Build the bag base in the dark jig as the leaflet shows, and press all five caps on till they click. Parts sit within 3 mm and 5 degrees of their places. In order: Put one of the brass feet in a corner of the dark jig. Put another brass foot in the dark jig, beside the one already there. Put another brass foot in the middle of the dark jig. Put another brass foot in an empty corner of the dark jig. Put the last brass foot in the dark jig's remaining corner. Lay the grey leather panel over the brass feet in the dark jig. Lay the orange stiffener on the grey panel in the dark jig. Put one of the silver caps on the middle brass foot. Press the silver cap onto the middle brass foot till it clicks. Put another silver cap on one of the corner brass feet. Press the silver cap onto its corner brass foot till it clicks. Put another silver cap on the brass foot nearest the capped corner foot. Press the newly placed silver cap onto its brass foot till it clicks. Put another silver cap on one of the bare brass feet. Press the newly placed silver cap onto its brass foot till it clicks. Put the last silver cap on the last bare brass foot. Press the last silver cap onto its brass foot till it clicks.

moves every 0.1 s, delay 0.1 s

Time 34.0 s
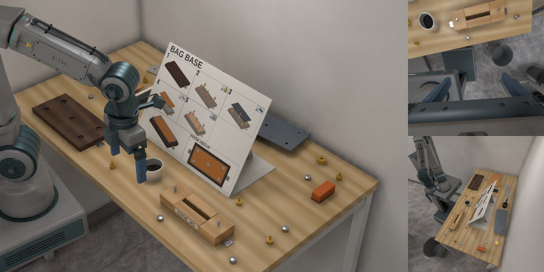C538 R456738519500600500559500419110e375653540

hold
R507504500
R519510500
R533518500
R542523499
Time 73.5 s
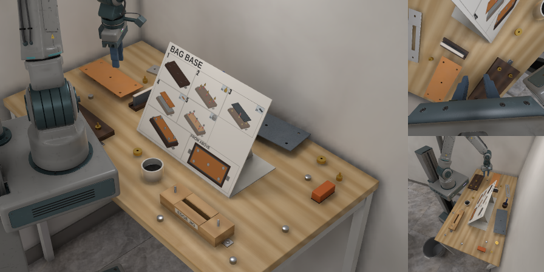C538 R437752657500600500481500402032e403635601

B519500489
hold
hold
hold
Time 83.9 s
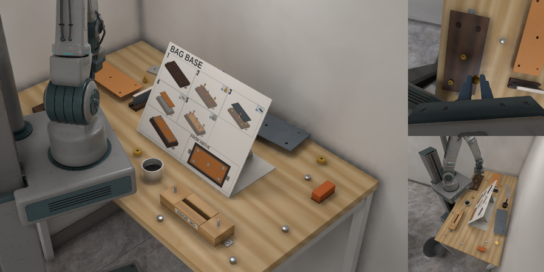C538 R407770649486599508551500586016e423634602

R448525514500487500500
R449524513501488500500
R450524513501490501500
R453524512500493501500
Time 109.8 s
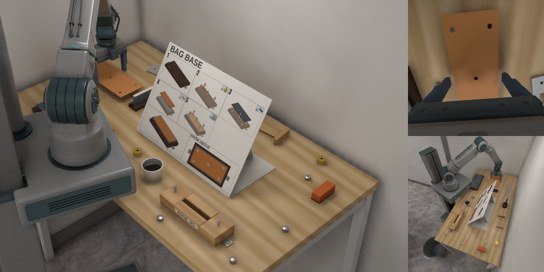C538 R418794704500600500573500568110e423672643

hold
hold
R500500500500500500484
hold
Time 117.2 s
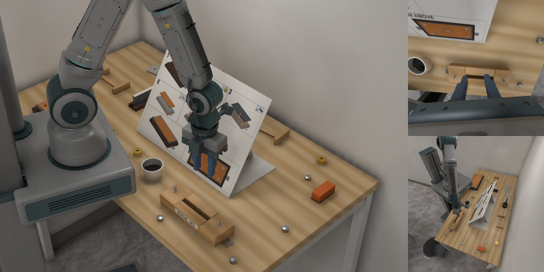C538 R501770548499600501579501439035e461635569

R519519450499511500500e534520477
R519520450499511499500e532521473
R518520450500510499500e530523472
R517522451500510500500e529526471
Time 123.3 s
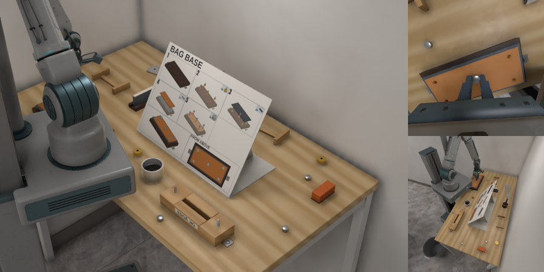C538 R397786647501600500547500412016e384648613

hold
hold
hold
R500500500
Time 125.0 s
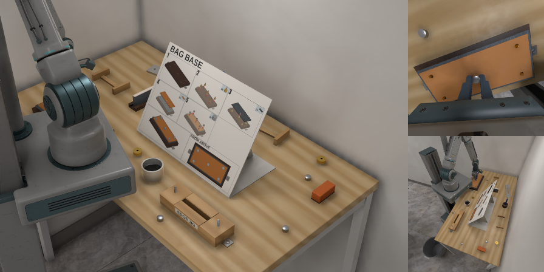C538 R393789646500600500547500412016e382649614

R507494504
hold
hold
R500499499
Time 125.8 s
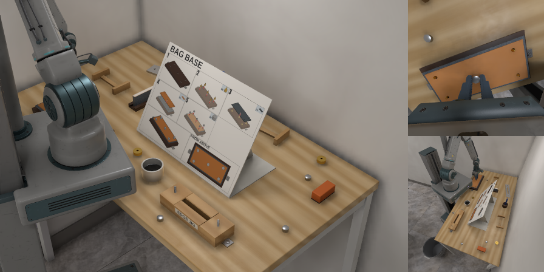C538 R394787646500600500547500412016e382648613

R497509498
R499508499
R500506500
R500504500
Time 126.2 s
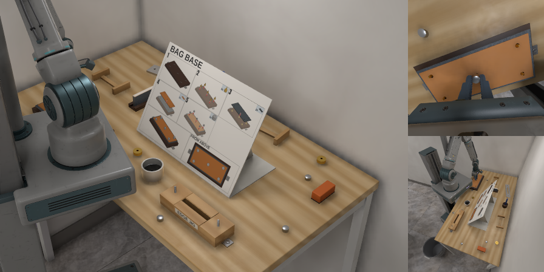C538 R392791646500600500547500412016e382650615

hold
hold
hold
hold
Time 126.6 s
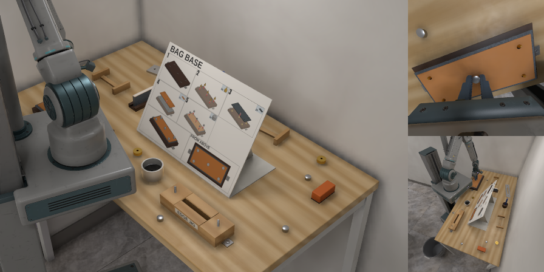C538 R392792646500600500547500412016e382651616

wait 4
R500500499500500500511
hold
hold
hold
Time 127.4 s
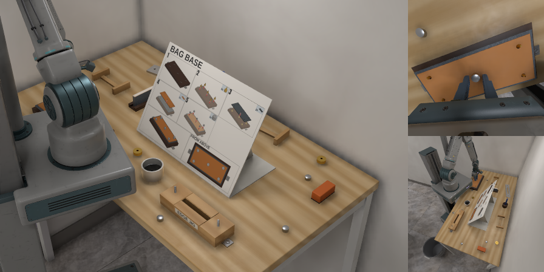C538 R392792645500600500547500412027e382651616

R501496501
R500491501
R500489500
R499493500
hold
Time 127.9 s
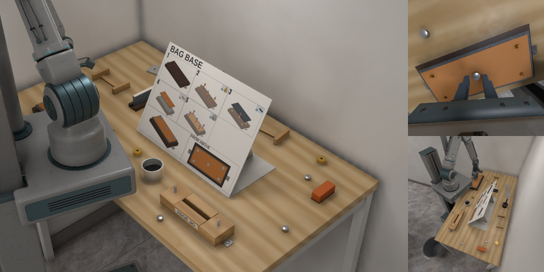C538 R392789646500600500547500412027e382649614

R500500500
hold
R500500500500500500473
R500500500
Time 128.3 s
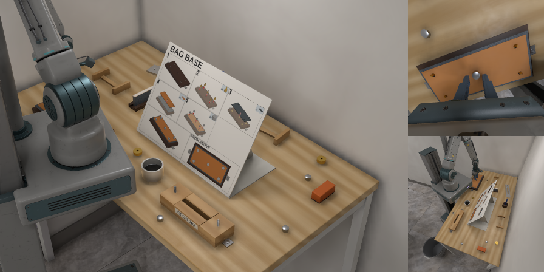C538 R392788646500600500547500412027e382649613

hold
hold
R500503500
R500508500
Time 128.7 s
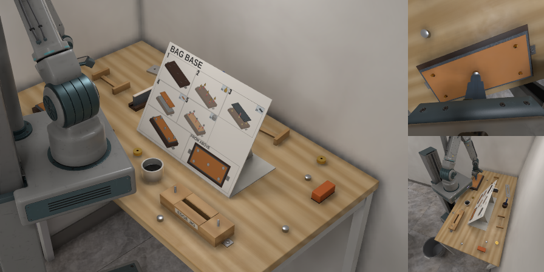C538 R392788646500600500547500412000e382649613

R500513500
R501514500
R501515499
R501516499
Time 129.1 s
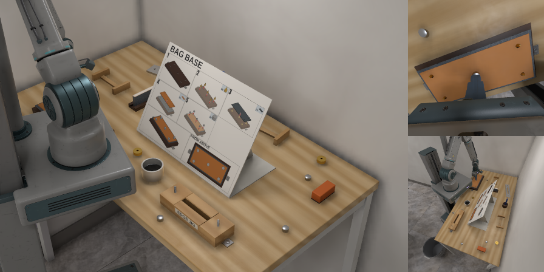C538 R392790646500600501547501412000e383650615

hold
hold
R501509500
R501502500e494502499
R501497500
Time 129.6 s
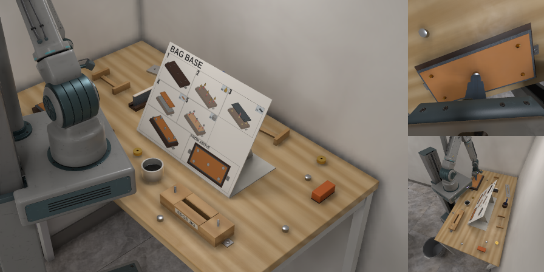C538 R392790646500600501547501412000e383650615

R501493500
R501493500
hold
R499499500
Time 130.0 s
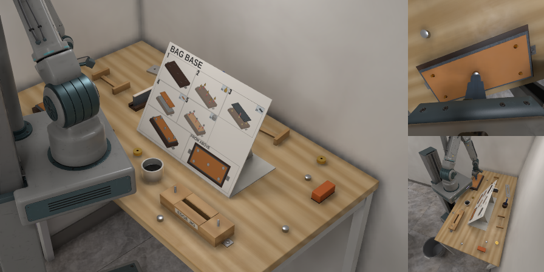C538 R392788646500600500547500412000e381649613

hold
hold
hold
Re507498503
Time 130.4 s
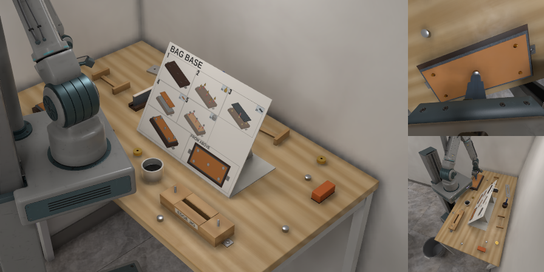C538 R392788646500600500547500412000e381649613

Re513497505
Re515497505
hold
hold
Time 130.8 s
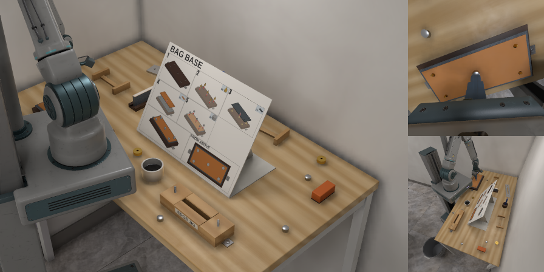C538 R392788646500600500547500412000e385648614

hold
R504488499
R510476497500501500500
R520468494
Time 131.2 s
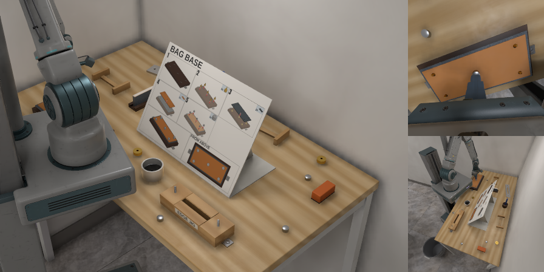C538 R393787646500600500547500412000e386647613

R530467491500502500500
R539467489500505501500
R544468488500506501500
R546469488500507500500
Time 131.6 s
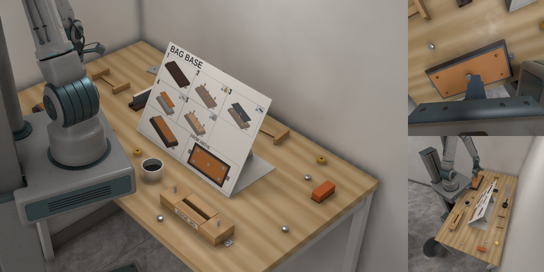C538 R404773642499600500544500410000e393637602

R547470488499507500500
R548471487499507501500
R549472487499508501500
R549474488499508500500
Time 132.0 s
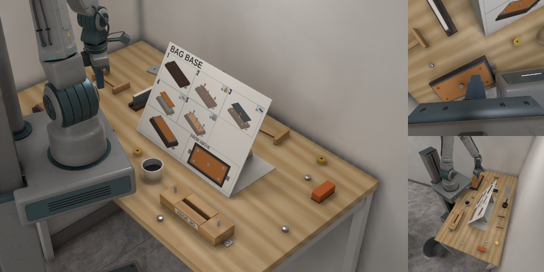C538 R424760637498600500535501406000e406630590

R549474489499508500500
R549475489500507500500
R551476489500507500500
R551477488499508501500
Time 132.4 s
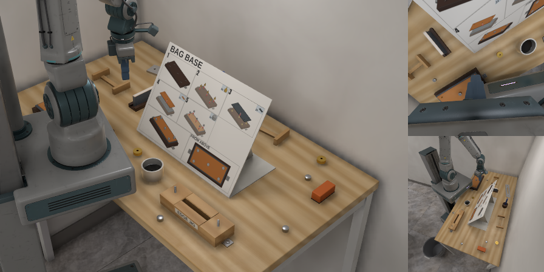C538 R444749633497600500524501403000e416626580

R551477490499508501500
R552478490500508500500
R552479490500508500500e503503514
R553480490499509501500e503505524
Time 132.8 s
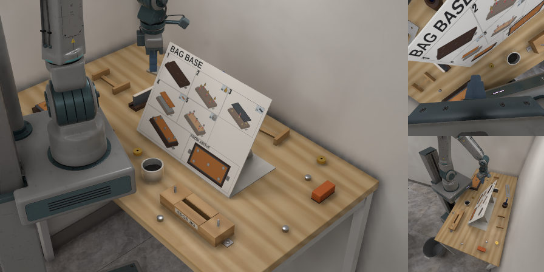C538 R465739628495600500513501401000e421626578

R553482492499509501535e506508530
R554484492500508500500e512510532
R555486491500508500500
R555488491500509501500
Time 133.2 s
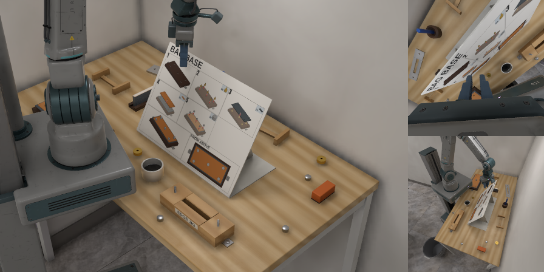C538 R488732624494600500500500400030e423629589

R556491492500509501500
R556495491500509501500
R556500490500508501500
R555506488500509500500
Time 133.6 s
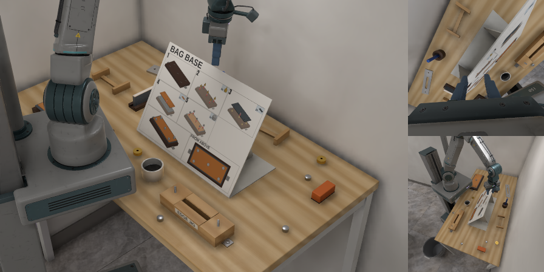C538 R511727621492600501488500401035e436636603

R554511487500509500500e545528519
R551517484501509501500e546530515
R549523482501509501500
R545528479500509500500
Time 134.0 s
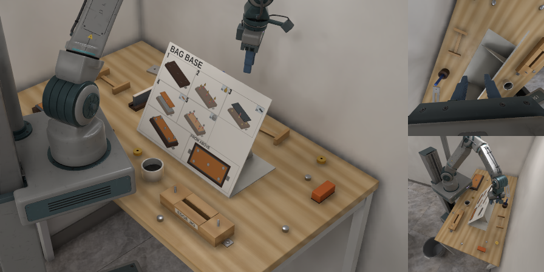C538 R533732616491600502475500403035e455647611

R540532477500509500500
R536535475501510500500
R534538474501510501500
R531540474501509501500
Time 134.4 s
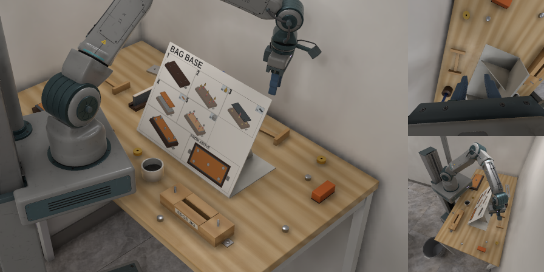C538 R550745606490599504462500407035e473660611

R528542474500509500500e534534492
R525543474500510500500e531534491
R524544474501510500500e532535487
R523545474501510501500
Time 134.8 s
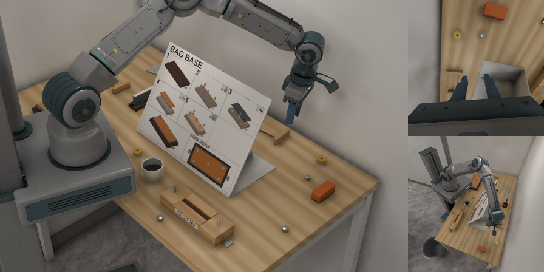C538 R562762596489599506450500413035e488674607

R521547474501509501500
R518548476501508500500
R515547478500506500500
R511544484500504500500
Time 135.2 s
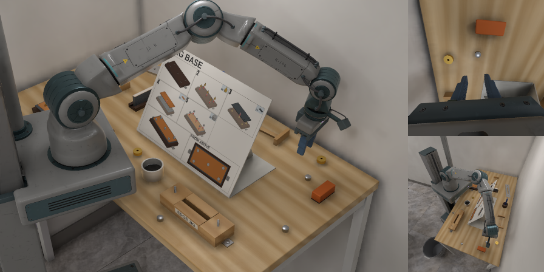C538 R571781585488599509439500421035e500689599

R507539490
R503531495e506522497
R501522499500500499500
R500512500
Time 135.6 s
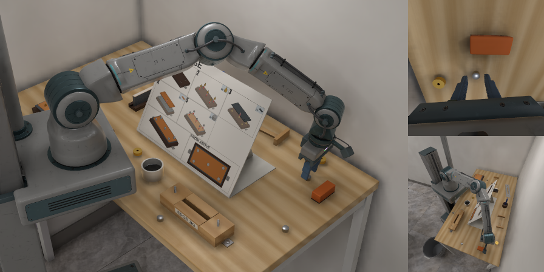C538 R575798580488599510436500423035e506701594

hold
hold
hold
R500499500500500500465
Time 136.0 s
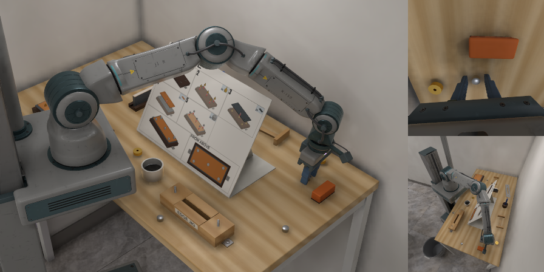C538 R575801580489599510436500423035e506703595

hold
R500500499
hold
R500498500
R500487501
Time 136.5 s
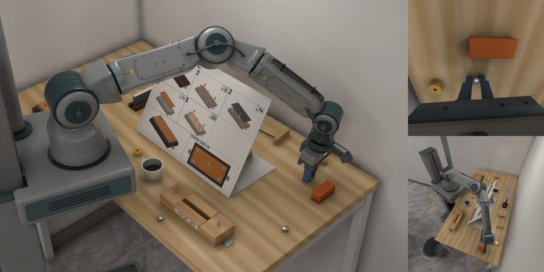C538 R575801580489599510436500423017e506703595

R498473502
R495459506500498500500
R490452511500496500500
R486450516500493500500e480464516
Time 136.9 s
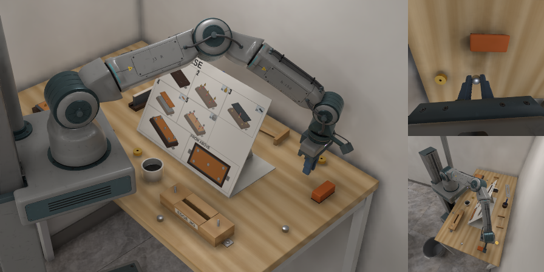C538 R574791581489599510437500422017e504696596

R482451520500491501500
R480453522500490501500
R478454523500489500500
R475456524500489500500
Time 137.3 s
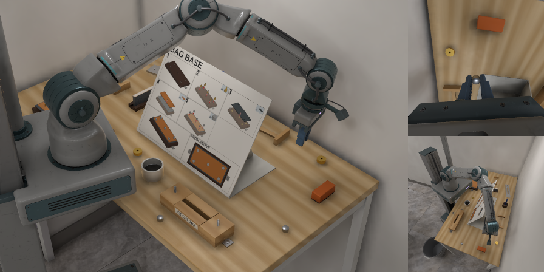C538 R567771589488599508447501416017e495680602

R473457525500489501500e469469515
R472459525499490501500
R471461525499490501500
R468463526500490500500
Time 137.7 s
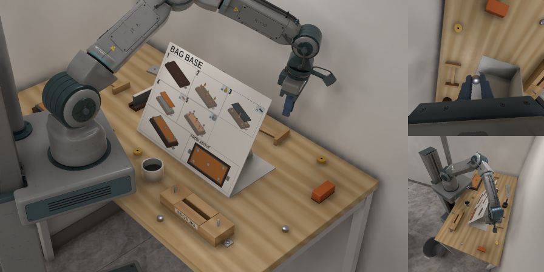C538 R556753599487599506460500408017e482666608

R466465526500490500500
R463467525500490501500
R460470525500490501500
R457474523500491501500
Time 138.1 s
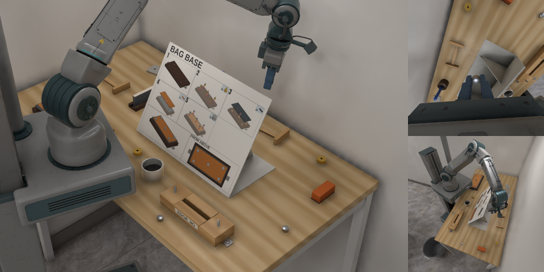C538 R542738609486599504474500403017e466654610

R454477521500491500500e457475497
R451483519500491500500
R449489518500491501500
R447495515500492501500
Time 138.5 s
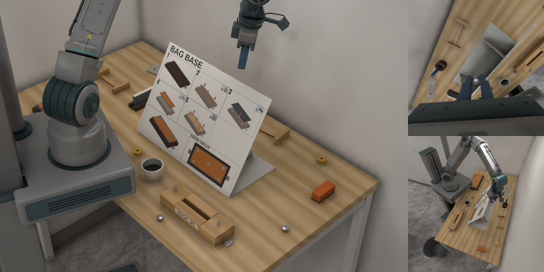C538 R523729618486599502487500401017e448643608

R447500513500492500500
R446506512500492500500
R447510512500492501500
R448514513500492501500
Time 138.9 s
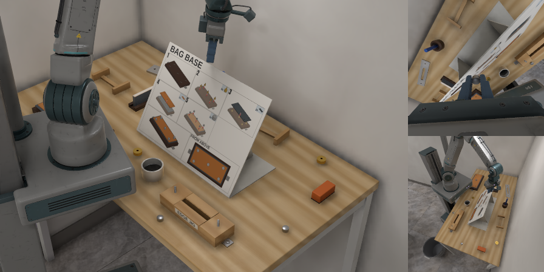C538 R501728624486599501499500400017e433634600

R449517513500492500500e478491485
R450519514500492500500e481494489
R451520516500493500500
R452521518500493501500
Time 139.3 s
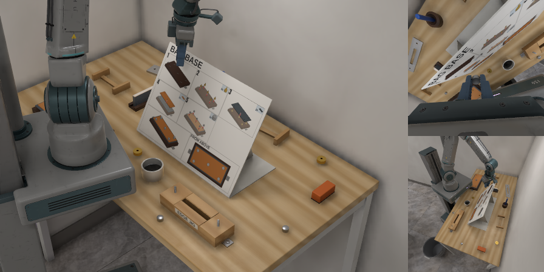C538 R479735629486599499511500401017e424630593

R453522519500493501500
R454524520500493500500
R454524521500494500500
R455524521501494500500
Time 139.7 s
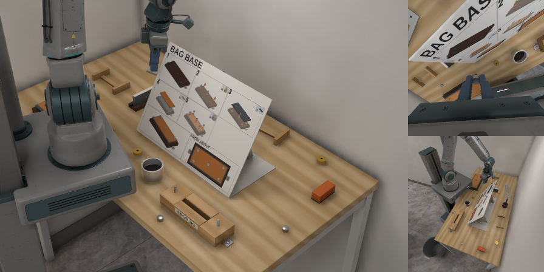C538 R460745637486599497521500402017e418630594

R455525522501494500500
R455525522500494501500e480511522
R456525522500494501500
R456525522500494500500
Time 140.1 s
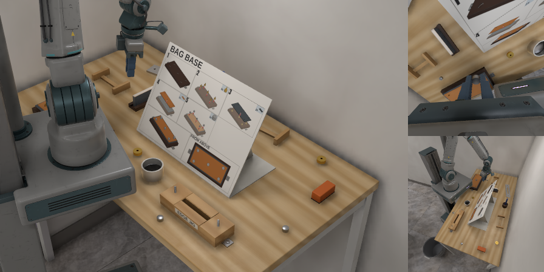C538 R441755646486599495529500404017e412633601

R459524520501494500500
R473515512
hold
hold
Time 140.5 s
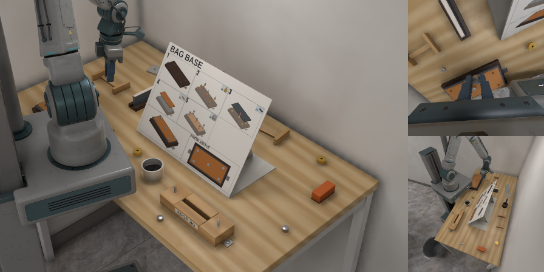C538 R425764654487599495536500407017e404638609

hold
hold
hold
R483511509500498500500
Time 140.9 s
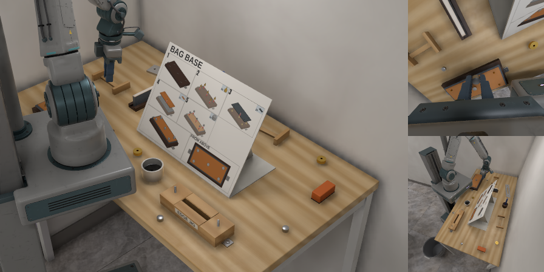C538 R425764654486599495536500407017e405638609

R465521517500495500500
R454527522500494499500
R453526521500495500500
R455525519500496501500e473522519
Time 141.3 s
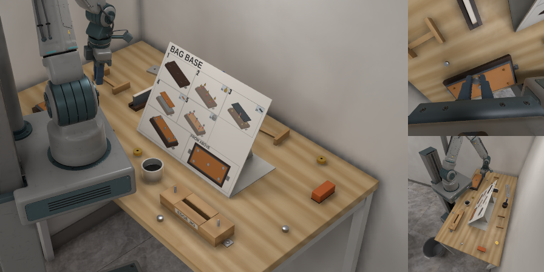C538 R413771660487599494541500409017e399643614

R455525519500496501500e473523517
R458524518501497500500
R462522516501498500500
R472516512
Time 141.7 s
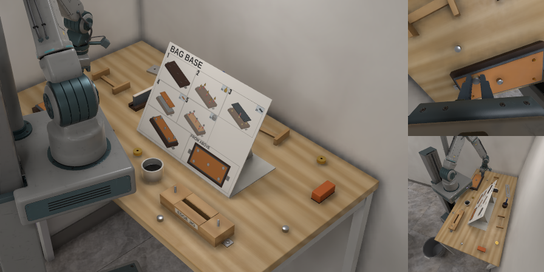C538 R394782667487599493546500411017e388653622

R480511508
R490505504
hold
hold
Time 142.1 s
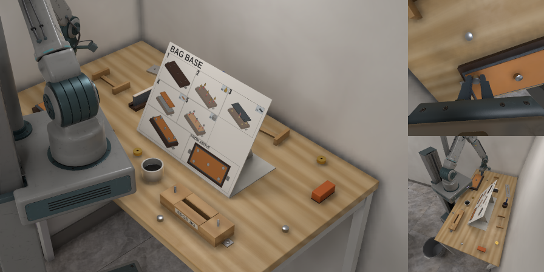C538 R385787671487599493547500412017e383658624

hold
R496504497
R492507495
R492509496
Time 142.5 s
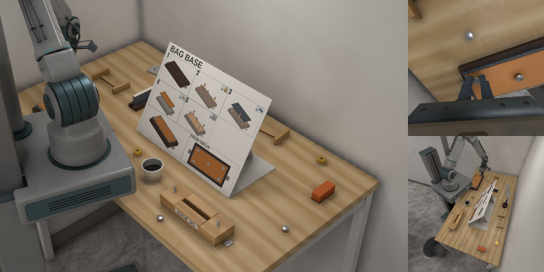C538 R385787671487599493547500412017e383658625

R495509498
R499508499
R500506500
hold
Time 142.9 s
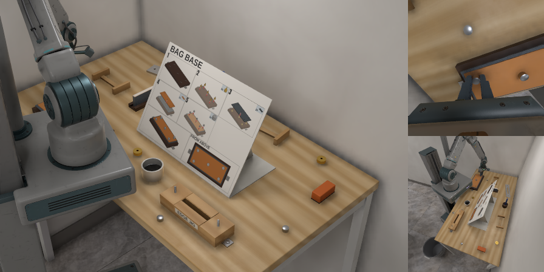C538 R382791670487599493547500412017e382660626

R500501500
hold
hold
R500500499500500500510
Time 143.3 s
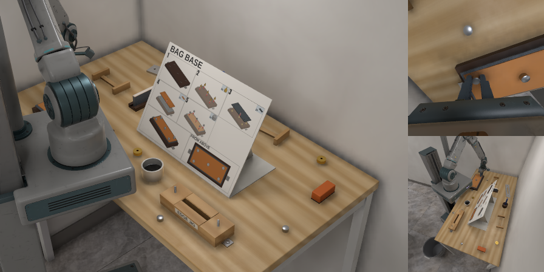C538 R382792670487599493547500412017e382661626

hold
hold
R500500500
R500499500500500499500
R500493500502500496500
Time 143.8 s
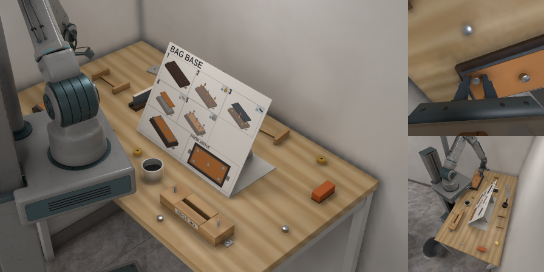C538 R382792670487599493547500412027e382660626

R500487500504500493500
R499489500505500491500
R499495500505500491500
hold
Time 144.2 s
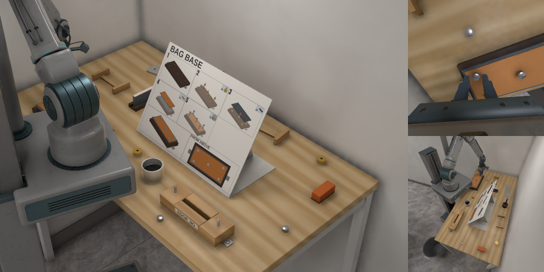C538 R382788670497600499547500412027e376658621

hold
R502500500
R501500500500500500473
hold
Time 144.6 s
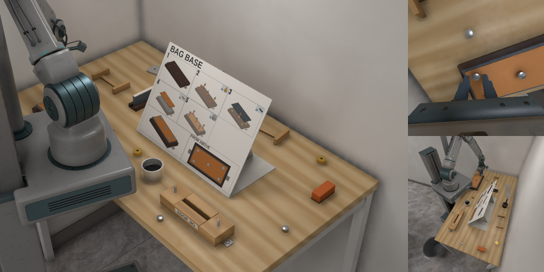C538 R382788670500600500547500412024e373659619

hold
hold
hold
R500505500
R501511500
